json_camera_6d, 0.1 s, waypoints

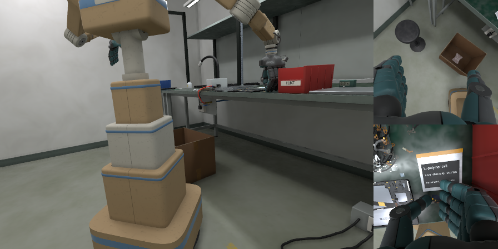R 494 -222 1150, 10 96 25, 29 21 -93, 18, tips 0 -24 180, 43 20 183, 14 20 183, -14 20 183, -43 20 183. L -523 -534 1621, 20 77 60, 95 0 -31, 156, tips 0 97 180, 43 -93 183, 14 -93 183, -14 -93 183, -43 -93 183. Camera 858, -7 -97 -22
{"right": {"position": [0.494, -0.222, 1.150], "rotation": [0.951, -0.167, 0.261, 0.292, 0.207, -0.934], "gripper": 0.018, "thumb": [0.000, -0.024, 0.180], "index": [0.043, 0.020, 0.183], "middle": [0.014, 0.020, 0.183], "ring": [-0.014, 0.020, 0.183], "little": [-0.043, 0.020, 0.183]}, "left": {"position": [-0.523, -0.534, 1.621], "rotation": [0.242, -0.633, 0.736, 0.950, 0.000, -0.312], "gripper": 0.156, "thumb": [0.000, 0.097, 0.180], "index": [0.043, -0.093, 0.183], "middle": [0.014, -0.093, 0.183], "ring": [-0.014, -0.093, 0.183], "little": [-0.043, -0.093, 0.183]}}

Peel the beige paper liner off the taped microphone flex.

{"right": {"position": [0.494, -0.220, 1.150], "rotation": [0.947, -0.170, 0.272, 0.304, 0.209, -0.929], "gripper": 0.019, "thumb": [0.000, -0.024, 0.180], "index": [0.043, 0.021, 0.183], "middle": [0.014, 0.022, 0.184], "ring": [-0.014, 0.021, 0.183], "little": [-0.043, 0.021, 0.183]}, "left": {"position": [-0.522, -0.534, 1.622], "rotation": [0.241, -0.635, 0.734, 0.950, -0.002, -0.313], "gripper": 0.156, "thumb": [0.000, 0.097, 0.180], "index": [0.043, -0.093, 0.183], "middle": [0.014, -0.093, 0.183], "ring": [-0.014, -0.093, 0.183], "little": [-0.043, -0.093, 0.183]}}
